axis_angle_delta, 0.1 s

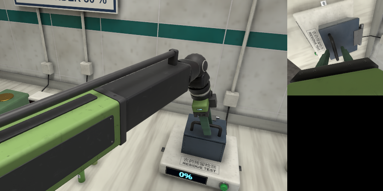R 341 -772 187, -7 -35 -93, 69 -69 21, 45. Camera -127 -260 651, 78 -41 -47, -45 -89 3

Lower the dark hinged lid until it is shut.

position: 0.0 0.2 1.6; rotation: -0.68 0.70 -0.20 9.9
